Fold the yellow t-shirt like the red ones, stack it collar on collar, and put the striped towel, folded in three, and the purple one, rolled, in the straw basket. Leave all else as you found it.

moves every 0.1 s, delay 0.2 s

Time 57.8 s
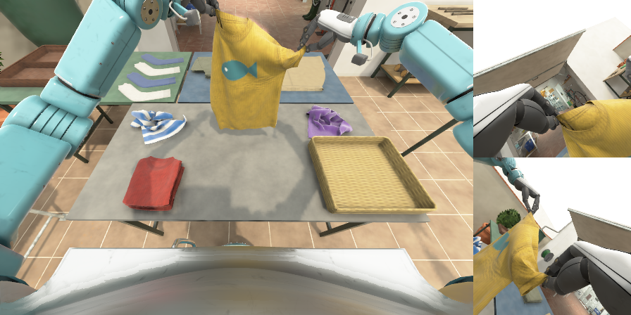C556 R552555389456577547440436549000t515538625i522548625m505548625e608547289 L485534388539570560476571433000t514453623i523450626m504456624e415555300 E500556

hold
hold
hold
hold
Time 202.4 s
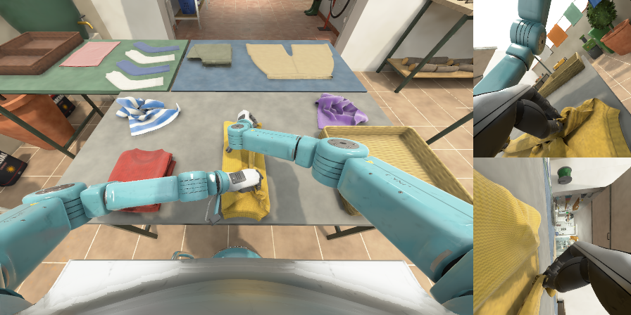C556 R519626376560569541470472591000t515540625i522550626m506551625e556575295 L516624301540590517417544465000t515464625i522450626m504452625e405588274 E500556

hold
Lt505460479
Rt504535482i497478489m499491494 L500500500t504465483i497522488m500508494
Rt502512494i499500499m498505499 Lt501487494i499502498m500493499
Rt500487499i500517501m498517500 Lt500511499i500482500m500481500
R500500500500500499500t500479500i500521501m499521501 Lt500519500i500477500m501475501
Rt501475500i499522499m500520500 Lt500522500i499478499m502479500
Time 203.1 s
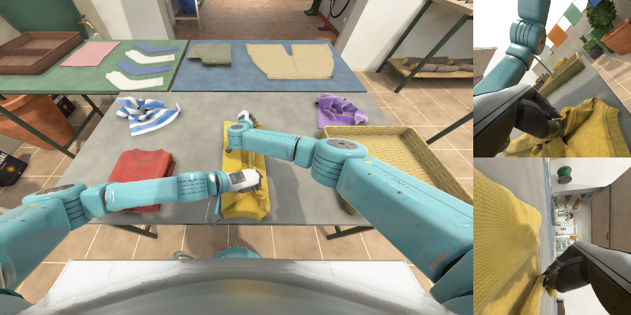C556 R519626376559569541470472591000t515540625i521551626m505552625e555575295 L516624301540590517417544465000t515463625i521449626m503451624e405588273 E500556

Rt500485500i500513498m500511500 Lt500513500i499487499m501488500
Rt500495500i500505499m500504500 Lt500504500i500496500m500496500
hold
hold
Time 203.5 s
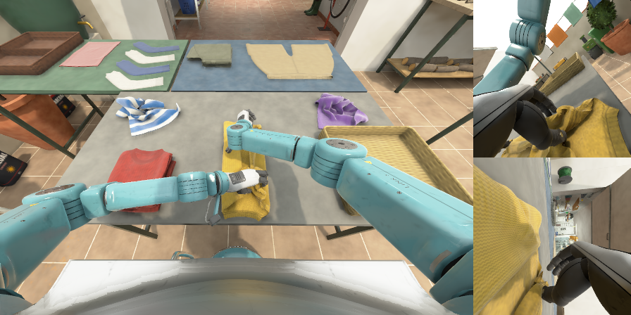C556 R519626376560569541469472591040t515519624i521574625m504574625e555575295 L516624301540590517417544465041t515482624i521426625m505426625e405588273 E500556

Lt500499500i500501500
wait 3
R500498500499499502500 L500498500
R500494500498498503500 L500495500499499502500
R500489500496498505500e513491505 L501490501498497505500
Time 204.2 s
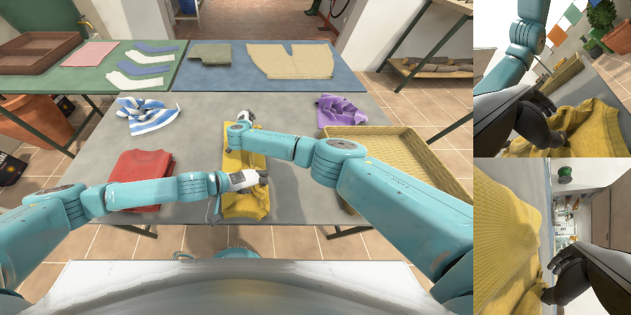C556 R519626376560569541469472591041t515519625i521575626m504575625e555575295 L516624301540590517417543465041t515481624i521426625m504425625e405588273 E500556

R499485500494497507500e517488506 L502486501497496507500
R499481501493496510500 L503483501496495508500
R501480500492495511500 L503482501495494509500
R503482501491496512500 L504484500495494508500e517492518
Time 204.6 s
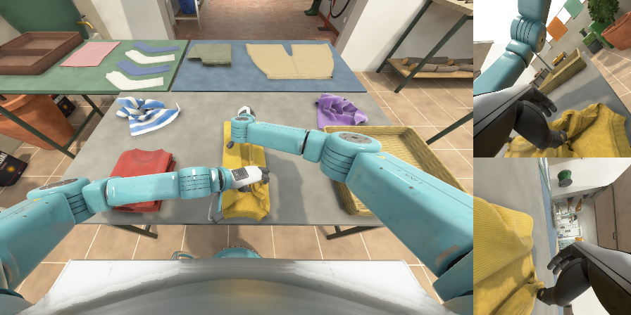C556 R518621376552576539468476591041t515519625i521575626m504575625e560572296 L517619302533593515416536460041t515481624i521426625m504425625e407587276 E500556

R505486501491496513500 L505488501496494507500
R507491501491497513500 L506493502497494506500
R509495502491498512500 L508495503497494505500
R509497502491498512500 L508497503496494505500
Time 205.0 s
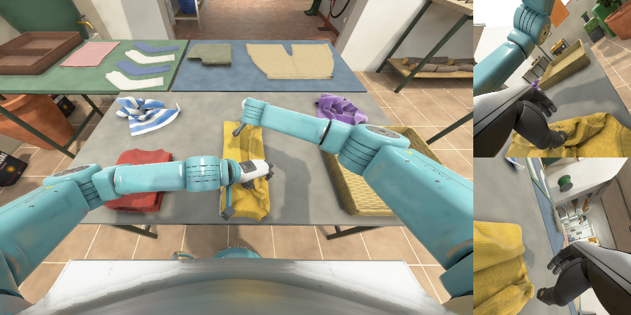C556 R519615376535589531466481592041t515519625i521575626m504575625e570568298 L518614302521597512416524451041t515481624i521426625m504425625e414584283 E500556

R510497502490498512500 L508498503497494504500
R510498502490498513500 L509498503497494504500
R510498502491498513500 L509498502497494504500
R510499502491498512500 L508498502497494505500
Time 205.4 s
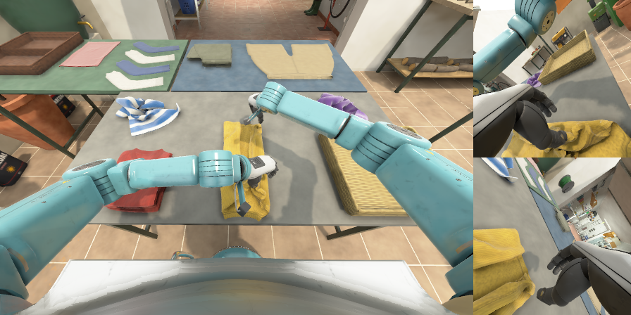C556 R522614376517597518466488593041t515519625i521575626m504575625e577566297 L521612303514599508420516443041t515481624i521426625m504425625e422584286 E500556

R510498502491497512500 L508498503497494504500
R510498502491497512500 L508498503497494504500
R509498502491498512500 L508498503497494504500
R508498502492499511500 L508498502497495504500
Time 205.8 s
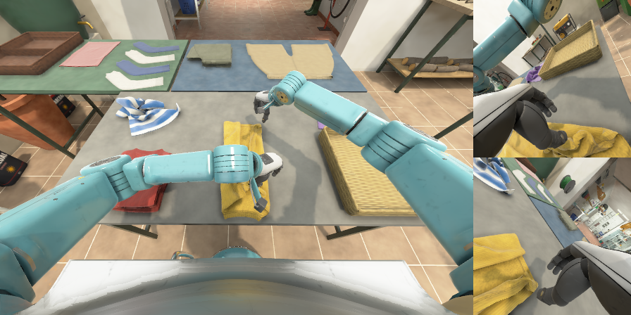C556 R526613377499600506464494593041t515519625i521575626m504575625e582565296 L524612304507600504424508435041t515481624i521426625m504425625e430583289 E500556

R507499502493499510500 L506499502498495503500
R505500501495499507500 L504499501499497502500
R503500500497499504500 L503499501499498502500
hold
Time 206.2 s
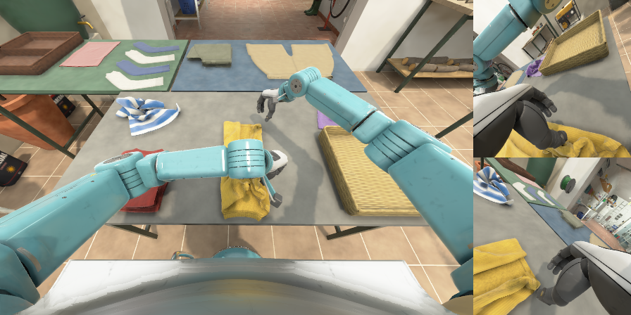C556 R528612377483598494462499593041t515519625i521575626m504575625e583565296 L527611304501600501429501429041t515481624i521426625m504425625e437582290 E500556

hold
hold
R501502500t500507500i500494500m500495500e502497501 L500503500500497500500t500501500i500499500
R503504500500501499500 L501506501500494500500
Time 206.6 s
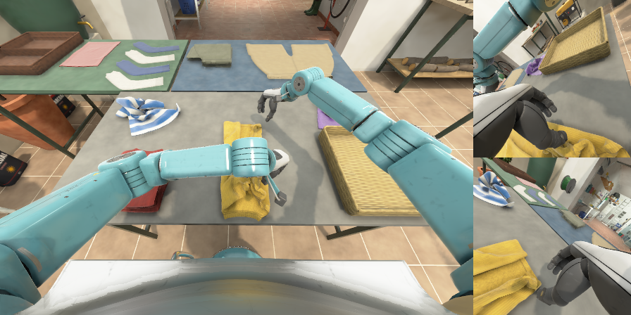C556 R529612377481598493462500592041t515519625i521575626m504575625e584565296 L527611305500600500430500428041t515481624i521426625m504425625e439582291 E500556

R505507499500503499500t500507500m500495500 L502509502500490500500
R505510499500504499500t500502500i500499500m501500500 L503512503500486500500
R505512499501503498500t500507498i500495499m500498499 L503514503500484500500
R504513499501503498500t500501500i500498500m500498500 L503514503500484500500
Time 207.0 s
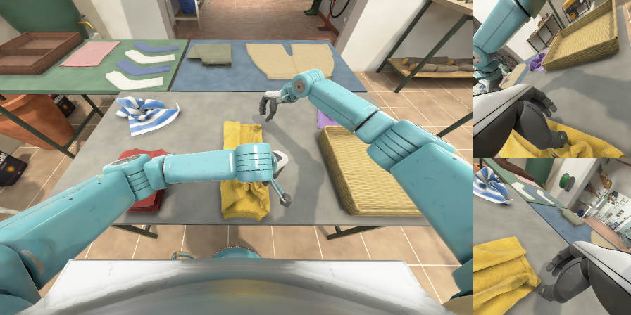C556 R530614377482598493464500593028t515526625i521569626m504570625e585565296 L528614305500600500439500421042t515482624i521425625m504425625e441583289 E500556

R503514499t500505499i500496499 L501515502500484500500
R501516499t501510497i500494498m500497499 L499515502501484500500
R499516499500501500500t500498500i500501500m500499500 L497516502501485500500e507506493
R496515499 L496514502500486500500
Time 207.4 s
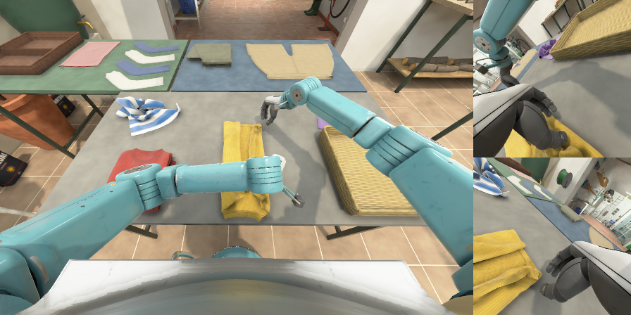C556 R532621377484599494468500595020t515531623i521564624m504568625e585568294 L529621307500600500462500408042t515482624i521425625m504425625e447589285 E500556

R491511500 L491510501500490500500
R486507500 L485506500500494500500
R481503500 L479503500
R479502499 L478501500
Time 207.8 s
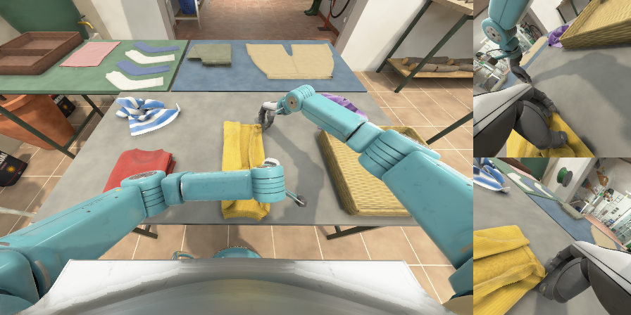C556 R529626376484599494468500595024t515527624i521567625m504567625e582570294 L526625307500600500476500403042t515482624i521425625m504425625e448590283 E500556

R479501500 L477500500
R480500500t500502500i500499500 L477499499
R481500500t501506499i500496499m500498499 L477499499
R482500500t501510498i500494499m500497499 L477499500e477497500
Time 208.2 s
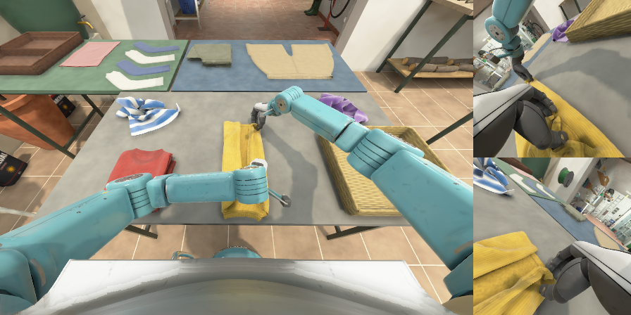C556 R521627376484599494468500595025t515527624i521567625m504567625e577570295 L516625307500600500477500403042t515482624i521425625m504425625e439592282 E500556

R483500500 L477499500
R483500500t500503499i500498500m500498500 L477498500
R483501499t500499500 L477498500
R484499499t499497501i500501500 L477497499
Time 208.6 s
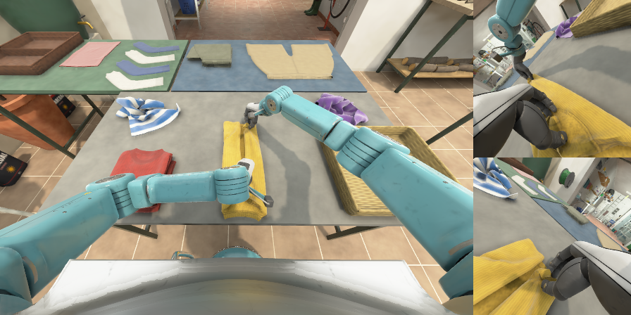C556 R513627376484599494468500595012t516535622i521562624m504565624e571570297 L507625307500600500477500403042t515482624i521425625m504425625e430591281 E500556

R487492498500499499500t499497501i500502500 L478492497500503500500
R491483497t500497501 L480486495500506500500
R495474495501498499500m500500501 L481479494500510500500
R499470494501498498500t500498501i500501501e513487504 L483476492500511500500e476483505
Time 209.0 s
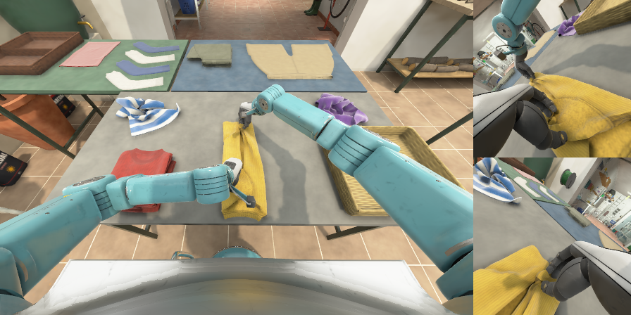C556 R507624375485599494468501595015t515533623i521563624m504564624e566569297 L497622306500600500474500403042t515482624i521425625m504425625e420590279 E500556

R501475495501498498500t500495501i500503501m500503501 L487479494500509500500
R501483496 L491485496500507501500
R500492498 L496493498
L499498499
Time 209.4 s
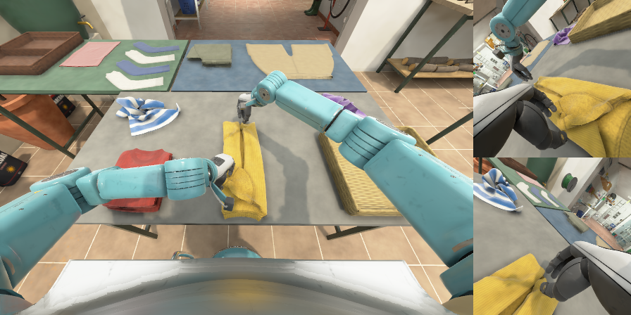C556 R507614373487599496465500594021t515529624i521565625m504565625e570565299 L491613303501600501461501408042t515482624i521425625m504425625e410584281 E500556

hold
hold
R502500493500499499500t500495500i500505500m500505500 L499500499499501499500t500499500i500501500
R504500484500497499500t500494500i500506500 L499501499499502499500t501492499i500506499m500502499
R508501472500495499500m500505500 L498501497499504499500t500498500i500502500m500502500
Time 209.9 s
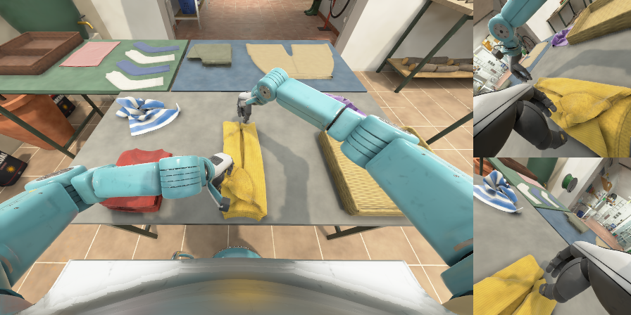C556 R507612373487599495465500594024t515527624i521566625m504567626e571564299 L490612303500600501459500409042t515482624i521425625m504425625e409583281 E500556

R512501461500494499500 L498501496499506499500t500494500i500504500m500502500
R514501454500493499500 L497502495499507499500t501486497i500509498m500506499
R514501452501492499500e538504483 L497502495500507499500t500499500i500502500m500501500
R514502451500492498500 L496502494499507498500t500504501i500497501
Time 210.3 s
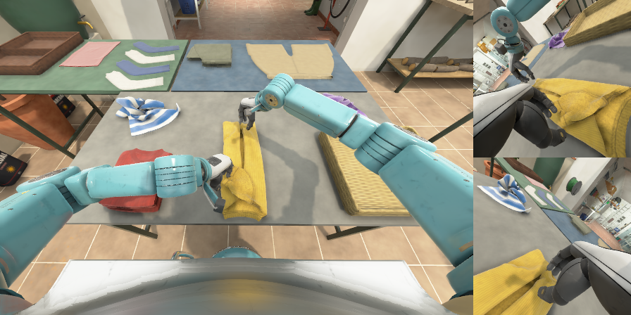C556 R510612362489599495459500591035t515522624i521572625m504572626e581567295 L489613302501600499454500411036t515478624i521428625m504427625e406582280 E500556

R514502451500492498500 L497502494499507498500t499509502i500494501
R513501451500492499500 L497502495499507499500
R514501451500492499500 L497503495499507499500
R514502452500493498500 L497503495499507498500
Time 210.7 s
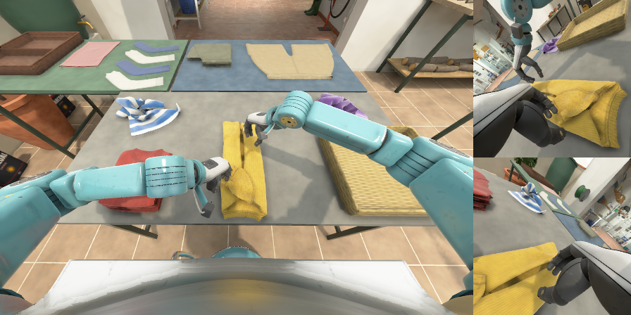C556 R516613342492600496449499586036t515521624i521572625m504573626e597569288 L488613299503600498445500417033t515477624i521429626m504428625e401581277 E500556

R512503453500493498500 L497503494499507498500
R509504454499492499500e520497482 L499504493499507499500
R506506457499492499500 L501505491500507500500
R502508460500492500500 L503507490500507500500
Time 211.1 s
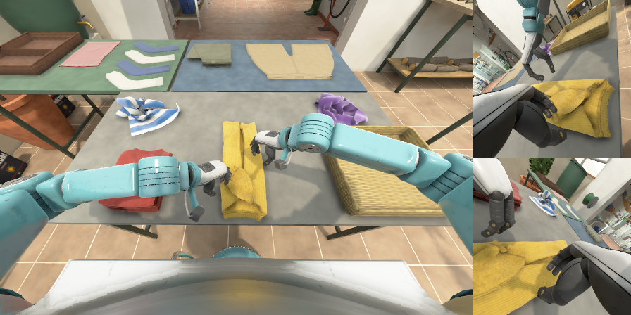C556 R522613322494600497441499580036t515521624i521572625m504573626e608570278 L487615297505600496436500423036t515478625i521428625m504428625e396579275 E500556

R499510461500492500500 L504508489500507500500
R498510462499493500500 L505509488499507500500
R498511463499493500500 L506509488500506500500
R498511466500493500500 L505509489500506500500
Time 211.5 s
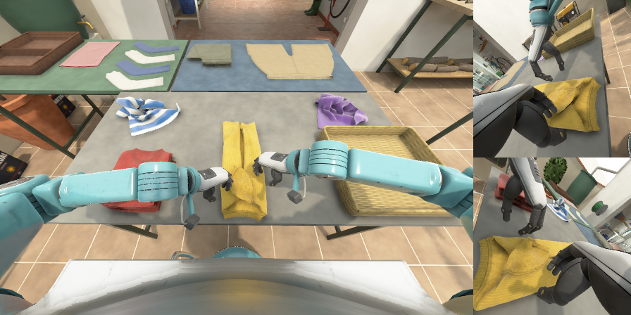C556 R523617304495600496431499573036t515521624i521572625m504573626e614571272 L488617293505600495429500430036t515478625i521428625m504428625e395580273 E500556

R498511470500494500500 L505510489500505500500
R498512478 L503512491500503500500
R498514485499498500500 L503513493
R498514491 L502513496500501500500
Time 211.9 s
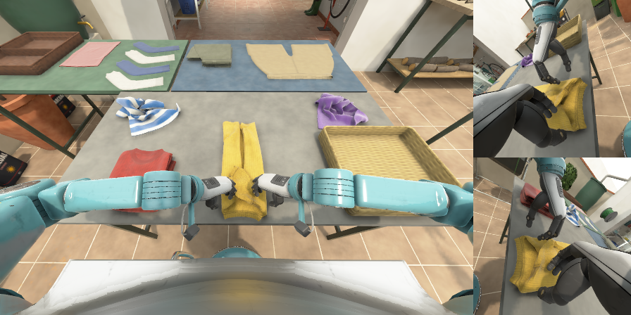C556 R522621289496600496425500566036t515521624i521572625m504573626e616574266 L490621288504600495423500436036t515478625i521428625m504428625e396582272 E500556

R498513494e498504498 L501513497
R499511497 L500511498
R500509500 L500509499
R500507500 L500507500
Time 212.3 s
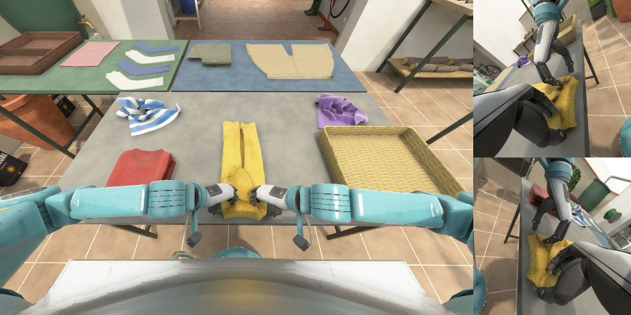C556 R521627284496600495424500565036t515521624i521572625m504573626e615577263 L491627286504600495422500438036t515478625i521428625m504428625e396584270 E500556

R500504500 L500504500
R501503500 L500502500m500499501
hold
hold
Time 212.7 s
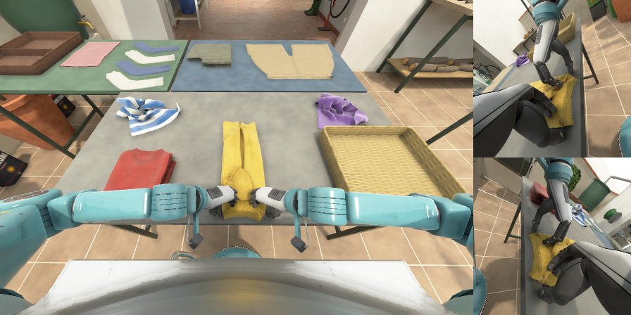C556 R521629284495600495424500565035t515521624i521572625m504572625e615578263 L491630286504600495422500438035t515478625i521428625m504428624e396585268 E500556

Rt500503500i500497500m500498500 Lt500496500i500502500m500501501
Rt500506500i500495500m500496500 Lt500494500i500504501m500504501
hold
Rt500505500i500495500m500496501 L500502500t500495500i500505500m500504500
Rt500504500i500495500m500496501 Lt500495500i500507499m500505500
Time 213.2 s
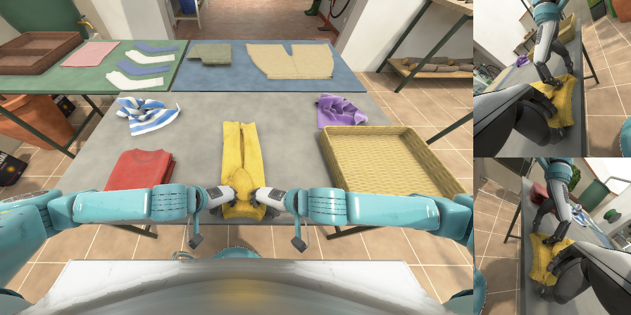C556 R521629285495600495424499565030t515525624i521569625m504570625e615578263 L491630286505600495422501438030t515475625i521430626m504430625e396585268 E500556

Rt500504500i500495500 Li500507499m500505500
Rt500504500i500494500m500495500 Lt500496500i500506500
Rt500504500i500494500m500495500 Lt500495500i500504500m500504500
Rt500504500i500494500m500495500 Li500505500m500504500
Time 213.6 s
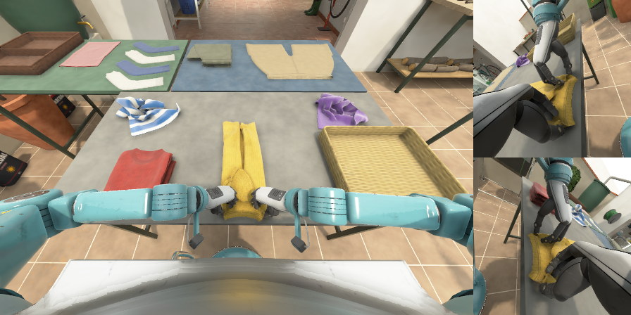C556 R521629285495600495424499565021t515530624i521565626m504566625e615578263 L491630286505600495422501438019t515470625i521437625m504435625e397585268 E500556

Rt500504500i500493499m500495500 Lt500495500i500505500m500504500
R501503500t500504500i500493499m500495500 Lt500495500i500505500m500504500
Rt500504500i500493499m500495500 Lt500495500i500506500m500504501
Rt499505500m500495500 Lt500495500i500506500m500504501
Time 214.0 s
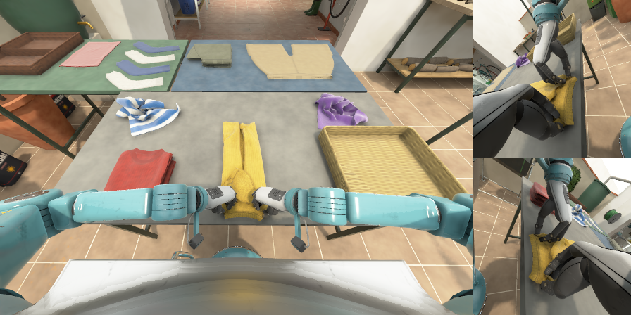C556 R521629285495600495424499565011t516534624i522559626m504561625e615578263 L491630286505600495422501438010t516465625i521442626m504438625e397585269 E500556

Rt499505500i499494500m500495500 Lt500494499i500507499m500500501
Rt500506500i499494500m500495500 Lt499493500i500507499m500499500
Rt500507500i500493499m499500500 Lt499492499i500507498
Rt500509499i500492498m500501500 Lt500490496i499508497m500504498
